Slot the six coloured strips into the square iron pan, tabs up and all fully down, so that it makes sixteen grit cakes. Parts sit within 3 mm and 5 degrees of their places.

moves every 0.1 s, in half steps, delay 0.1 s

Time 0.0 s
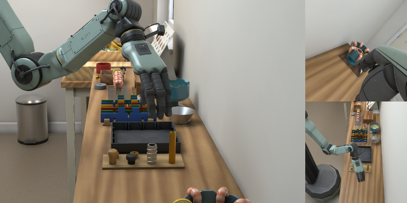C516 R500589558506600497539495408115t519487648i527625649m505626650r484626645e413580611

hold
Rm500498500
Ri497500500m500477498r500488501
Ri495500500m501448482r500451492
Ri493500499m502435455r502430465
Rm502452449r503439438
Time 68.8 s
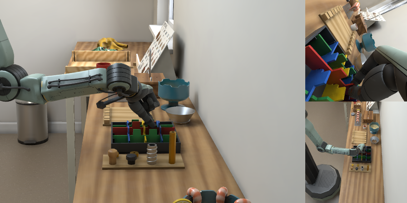C516 R499631650549586515502481598000t520546648i522563650m508554576r486552568e390593625

R500508500
hold
hold
R500502500t502509497i501491497
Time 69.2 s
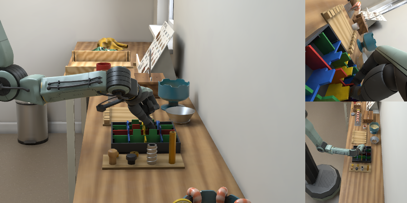C516 R499633650549586515502481598000t520546648i522563651m508554576r486552568e390593625

Rt500503499i500497499
Rt500499500i500501500
hold
Ri500501500
R500500500t501499500
Rt501497500i500503500
Rt501493500i499509499m500499504r500499503
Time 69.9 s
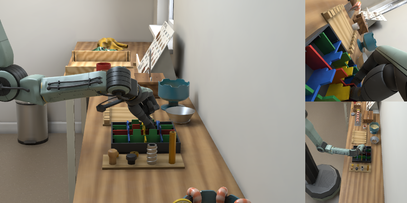C516 R499633650549586515502481598000t519544648i522566651m508554576r486552568e390593625

Rt500494500i499508499m500499507r500498507
Rt499497500i499505500m500499505r500497508
R500498500t500501500m500499508r500498508
R500490500t500502500
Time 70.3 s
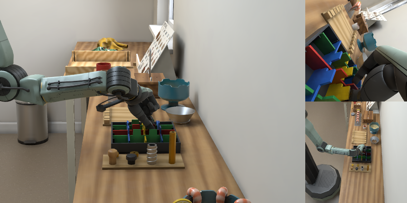C516 R499633650549586515502481598006t520538648i521573650m508553581r487549574e390593625

R500480500i500499500m499500506r500500503
R496464498
R490446499t500498500i500502500m500500502r500500501
R478428498t500494500i499505499
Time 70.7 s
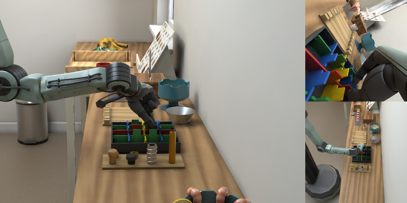C516 R498627650549586515502481598003t520540648i521573650m508552588r487548579e390593625

R463420496t500492500i499508499m500500501
R445422491i499506500
R431430491
R419444490
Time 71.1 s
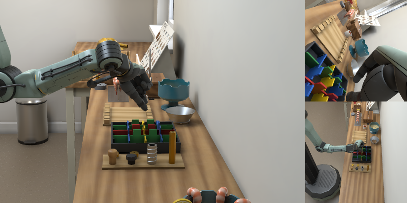C516 R491612649549586515502482598014t520533648i520579650m508552589r487548579e387594625

R416456488
R425470491
R439482492
R459490494
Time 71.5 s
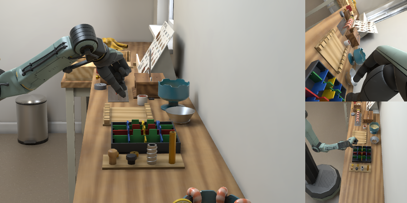C516 R473601647550586515502481598015t520532648i520580650m508552589r487548579e376596626

R476496496
hold
R498500500500500502500
hold
